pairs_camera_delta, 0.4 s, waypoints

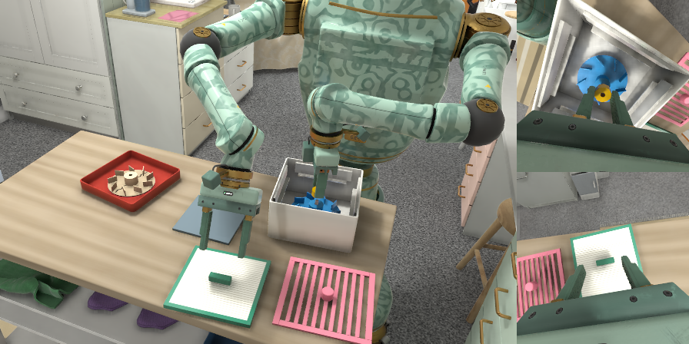R -68 144 869, -16 99 7, -97 -17 19, 65. L 137 36 1031, -4 83 56, 1 56 -83, 28. Base. Camera 693, 3 -83 -56

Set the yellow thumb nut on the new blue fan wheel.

R: position x=+0 y=+0 z=-1 | L: position x=-1 y=+15 z=+10 rotation rx=-0.3 ry=+0.4 rz=+0.3 grip=-5 | base forward=+0 left=+0 turn_left=+0.0
